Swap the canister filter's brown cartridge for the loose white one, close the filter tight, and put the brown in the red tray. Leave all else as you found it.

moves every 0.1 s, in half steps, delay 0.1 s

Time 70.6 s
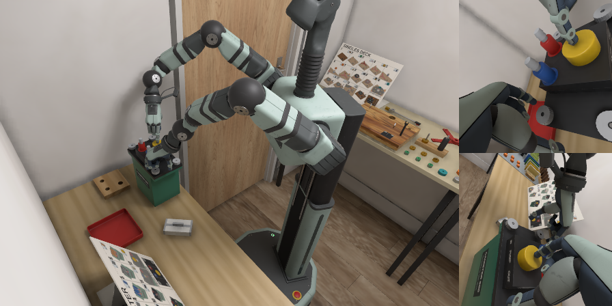C540 R442678482500600500508500400045t513500604i513578606m505536563r491534555e492594517 L448687444501600500600499500045t513500605i513421605m505463562r492466555e517594413

R504526507i499499500 L502510500
R501526502i500497500 L499508496500500500500
Ri501495501
R500524498i501493501
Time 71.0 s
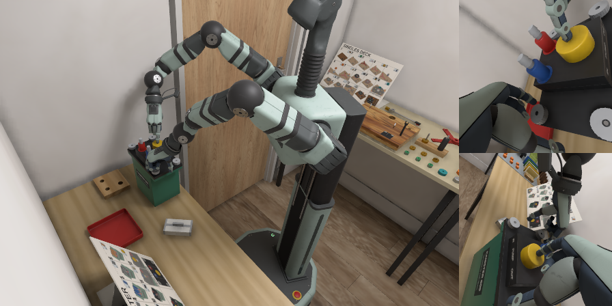C540 R442679483499600497508497400048t513500604i512583604m505536563r491534555e491595519 L448690445500600500600500499045t513500605i513421605m505463562r492466555e515596413

Ri501493502
Ri501492502 L500500498
Ri501491502
Ri501491502 L499500496
Ri501490502 L500500494
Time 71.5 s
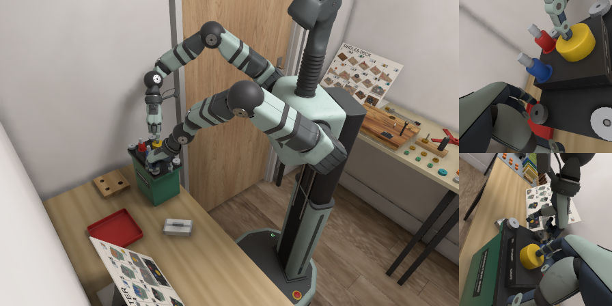C540 R442679483499600496508496400047t513500604i512582605m505536563r491534555e490595519 L448690445501600500600499500045t513500605i513421605m505463562r492466555e515596413

hold
Ri501490502
Ri501490501 L499500498
Ri501489501
L506500491
